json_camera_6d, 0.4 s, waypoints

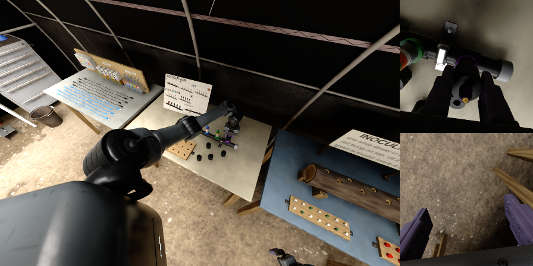R 342 572 569, 0 58 82, -29 -78 55, 94. L 207 28 946, 0 57 82, 93 29 -20, 34. Base. Head 73 55. Camera 1720, 0 -58 -82
{"right": {"position": [0.342, 0.572, 0.569], "rotation": [-0.958, 0.233, -0.164, -0.285, -0.784, 0.551], "gripper": 0.094}, "left": {"position": [0.207, 0.028, 0.946], "rotation": [0.358, -0.766, 0.534, 0.934, 0.294, -0.204], "gripper": 0.034}, "base": [0.000, 0.000, 0.000], "head": [1.282, 0.958]}

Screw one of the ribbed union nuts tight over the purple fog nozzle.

{"right": {"position": [0.343, 0.572, 0.569], "rotation": [-0.958, 0.233, -0.164, -0.285, -0.784, 0.552], "gripper": 0.094}, "left": {"position": [0.207, 0.027, 0.945], "rotation": [0.630, -0.636, 0.446, 0.777, 0.514, -0.364], "gripper": 0.048}, "base": [0.000, 0.000, 0.000], "head": [1.278, 0.959]}
